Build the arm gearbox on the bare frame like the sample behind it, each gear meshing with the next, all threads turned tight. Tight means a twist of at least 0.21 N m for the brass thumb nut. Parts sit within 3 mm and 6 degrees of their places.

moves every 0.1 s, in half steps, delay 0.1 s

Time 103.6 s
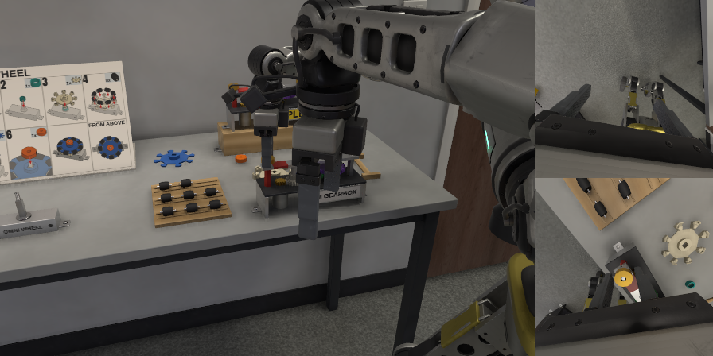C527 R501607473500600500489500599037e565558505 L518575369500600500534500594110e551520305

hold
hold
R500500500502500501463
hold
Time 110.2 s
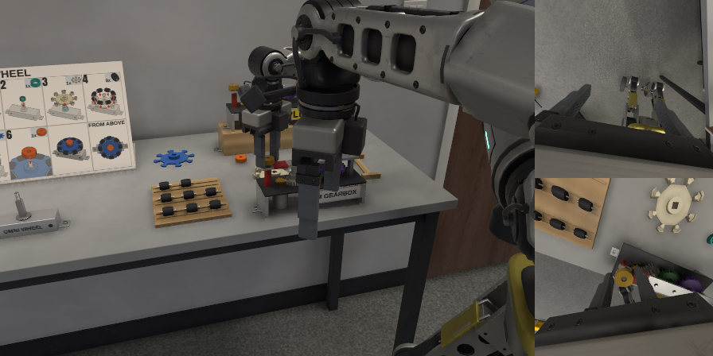C527 R501607473500600500547500588037e565559505 L518575369500600500534500594110e551520305

R500500500500392500500
R500500500500398500500
R500500500500436500500e502494501
R500500500502478501500
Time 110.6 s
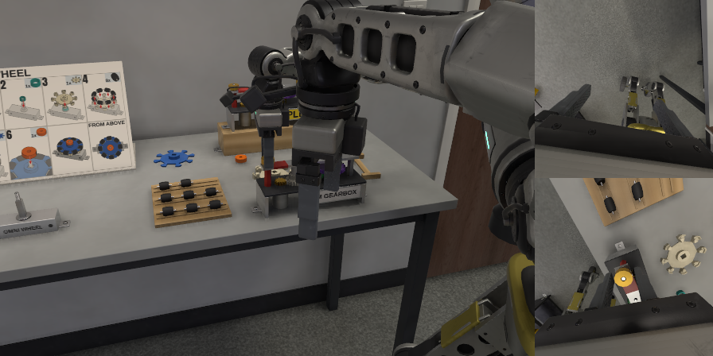C527 R501607473500600500481500598037e565559505 L518575369500600500534500594110e551520305

hold
R500500500500500500463
hold
R499500502
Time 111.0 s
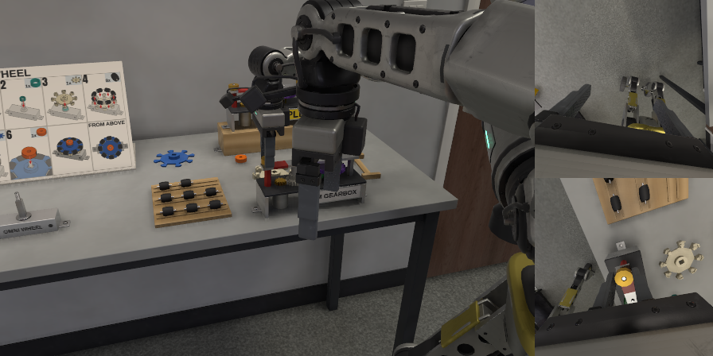C527 R502607472500600500479500598029e565558505 L518575369500600500534500594110e551520305

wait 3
R499500502500546500500
R499500502500592500500
R499500502500608500500
R499500502500610500500
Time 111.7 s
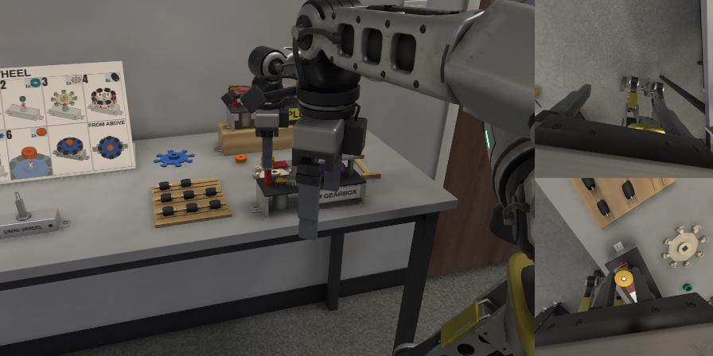C527 R502607473500600500522500598029e565558505 L518575369500600500534500594110e551520305

R499500502500610500500
R500500500500610500500
R500500500500610500500
R500500500500610500500
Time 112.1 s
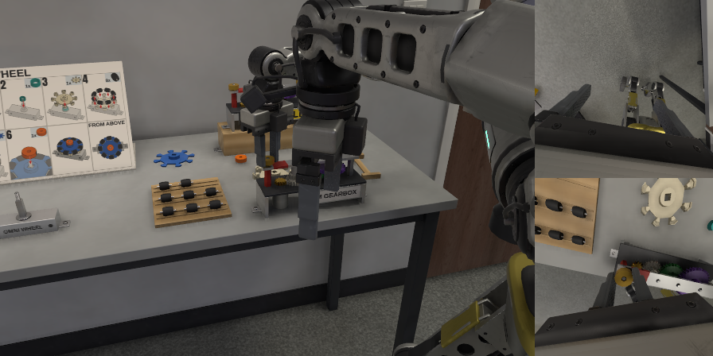C527 R502607473500600500587500550029e565557505 L518575369500600500534500594110e551520305

R498500499500610500500e503492499
R498500499500608500500
R498500499500608500500
R497500501499610502500
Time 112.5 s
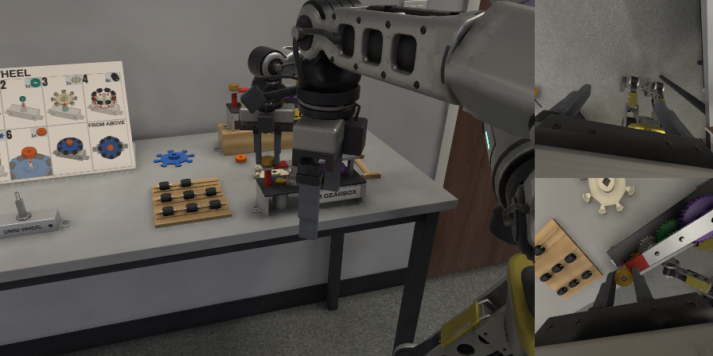C527 R502607473500600500596500471029e565556505 L518575369500600500534500594110e551521305

R497500501499610502500
R497500501500608500500e503488499
R497500501500608500500
R497500501500610500500
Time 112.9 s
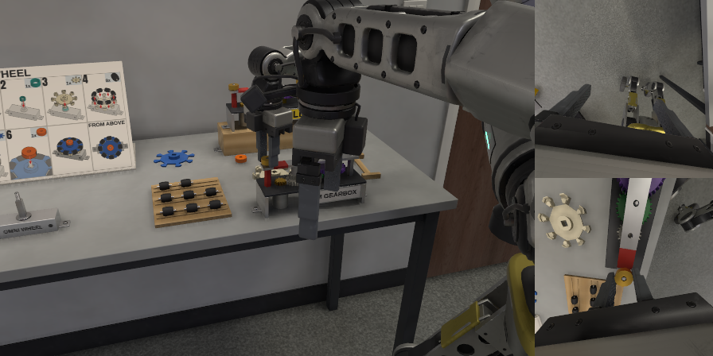C527 R502607473500600500543500410029e566554505 L518575369500600500534500594110e551520305

R497500501500610500500
R497500501500608500500
R497500501500608500500
R497500501500610500500
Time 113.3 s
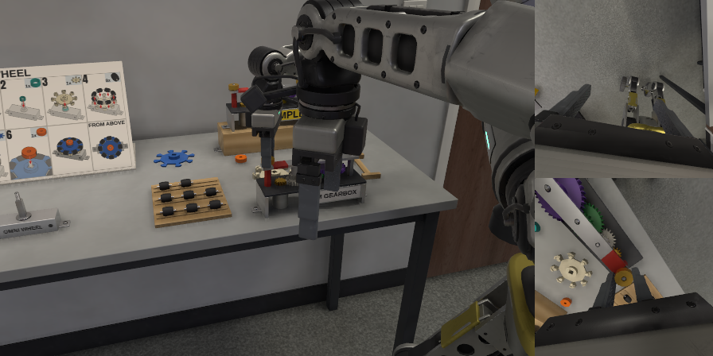C527 R502607472501600500464500407029e566553505 L518575369500600500534500594110e551520305

R497500501500610500500
R497500501502608501500
R497500501502608501500e501486496
R497500501500610500500
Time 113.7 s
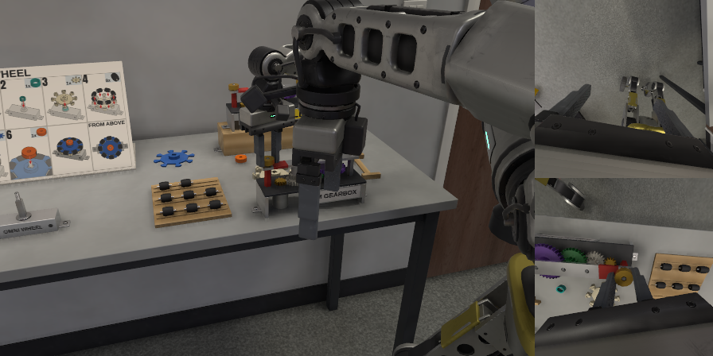C527 R502607472500600500407500463029e566551504 L518575369500600500534500594110e551521305

R497500501500610500500
R499500502500608500500
R499500502500608500500
R499500502500602500510
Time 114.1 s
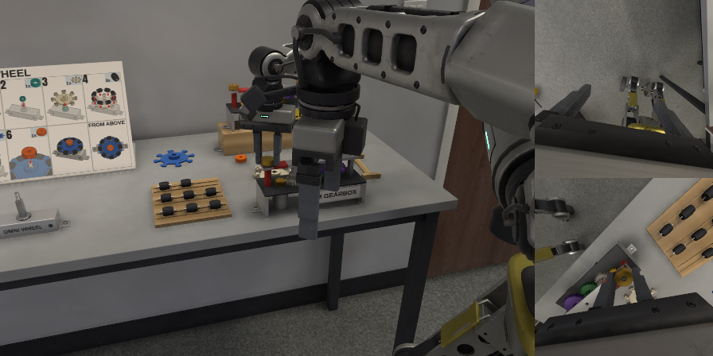C527 R502607472500600500410500543029e566550504 L518575369500600500534500594110e551521305

R499500502500564500508
hold
hold
R500500500500492500500
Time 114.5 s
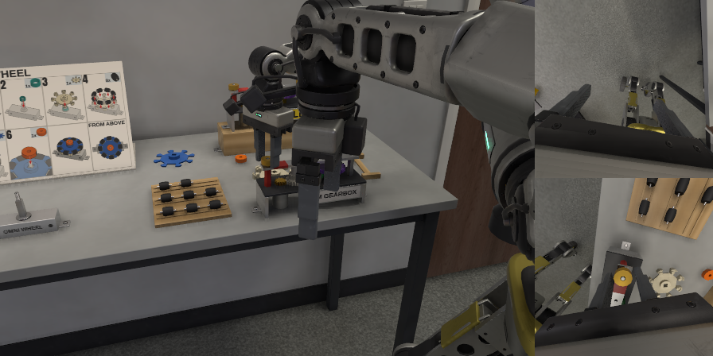C527 R501607473500600500433500574037e567549504 L518575369500600500534500594110e551521305

R500500500500454500500
R500502500500414500500e498502499
R500502500500396500500
R500500500500392500500
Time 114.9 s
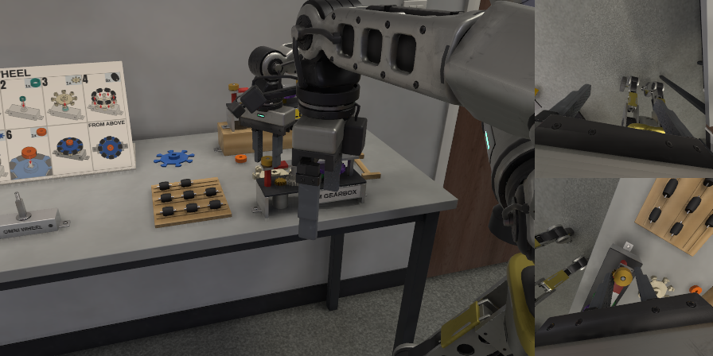C527 R501607473500600499408500539037e566550504 L518575369500600500534500594110e551521305

R500500500502390501500
R500500500502390501500
R500500500500392500500
R500500500500392500500
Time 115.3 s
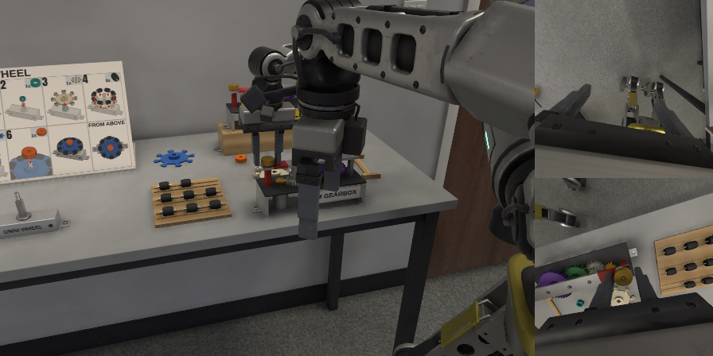C527 R502607473500600500409500459037e566552504 L518575369500600500534500594110e551521305

R500500500500392500500
R500500500500392500500
R500500500500390500500
R500500500500390500500
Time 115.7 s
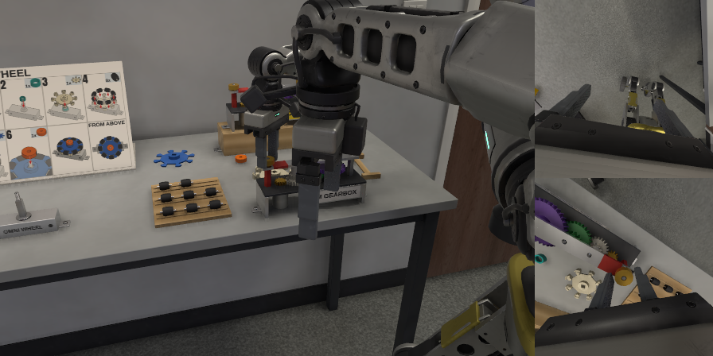C527 R501607473500600500468500405037e566554505 L518575369500600500534500594110e551521305

R500500500500392500500
R500500500500392500500
R500500500500392500500e500500500
R500500500500392500500
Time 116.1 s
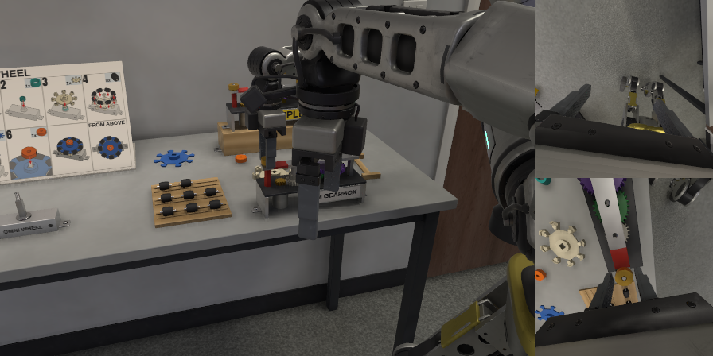C527 R502607473500600500548500412037e566555505 L518575369500600500534500594110e551521305

R500500500500390500500
R500502500500390500500
R500500500500392500500
R500500500500392500500
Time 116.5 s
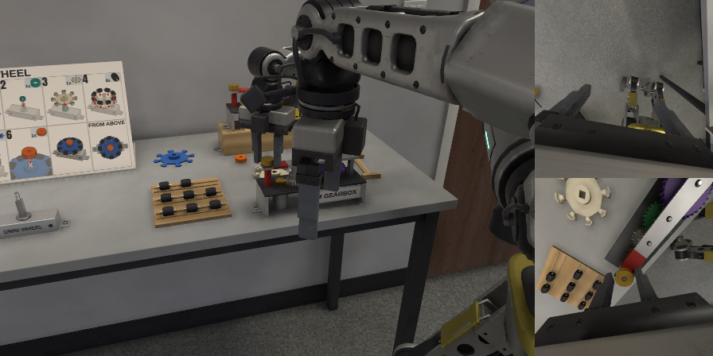C527 R501607473500600500597500475037e565557505 L518575369500600500534500594110e551520305

R500500500500392500500
R500500500500392500500
R500500500500390500500
R500500500500390500500
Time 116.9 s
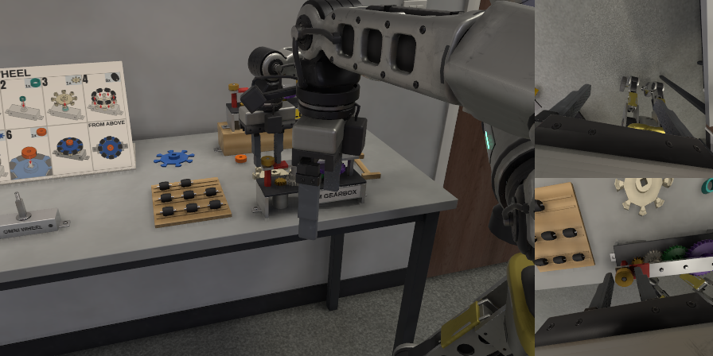C527 R502607473500600500584500554037e565558505 L518575369500600500534500594110e551520305

R500500500500392500500
R500500500500392500500e500498500
R500500500500392500500
R500500500500398500500
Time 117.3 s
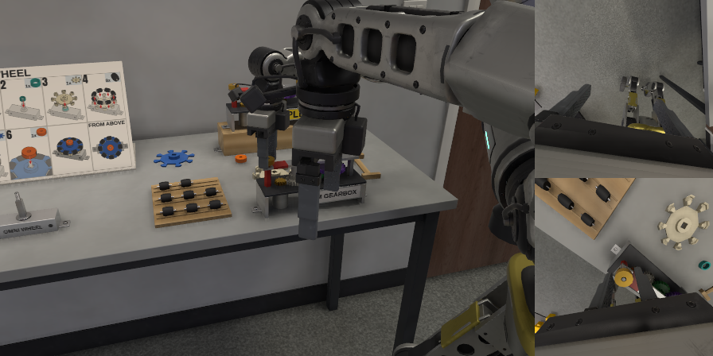C527 R501607473500600500517500598037e565558505 L518575369500600500534500594110e551520305

R500500500500436500500
R500500500500478500500
hold
R500500500500500500463
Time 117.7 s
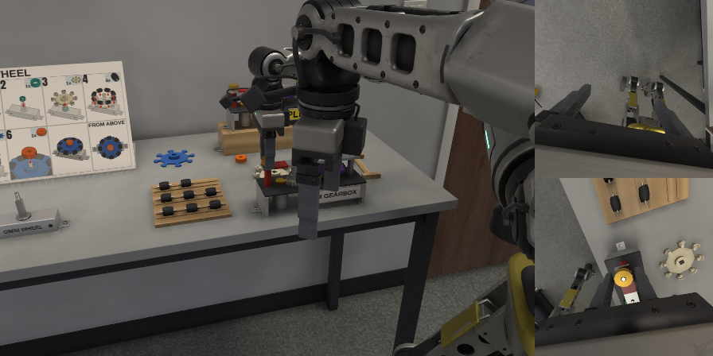C527 R501607473500600500479500598037e565559506 L518575369500600500534500594110e551520305

hold
hold
hold
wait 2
R499500502500546500500
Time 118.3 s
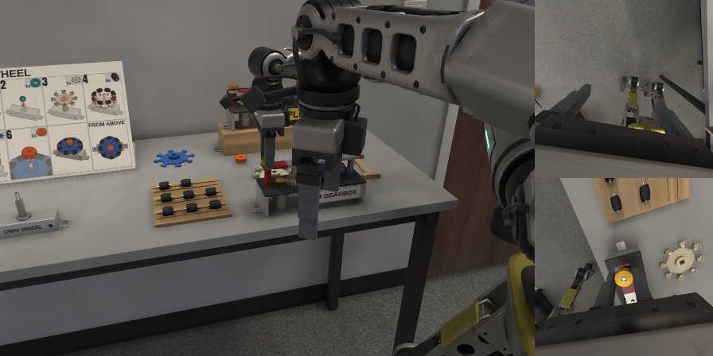C527 R502607472500600500479500598028e565559506 L518575369500600500534500594110e551520305

R499500502500592500500
R499500502500608500500
R499500502500610500500
R499500502500610500500
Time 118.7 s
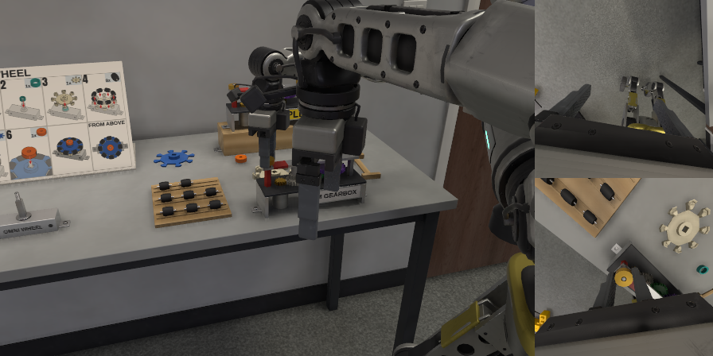C527 R502607473500600500550500586028e565559506 L518575369500600500534500594110e551520305

R499500502500610500500e499490497
R500500500500610500500
R500500500500610500500
R500500500500610500500
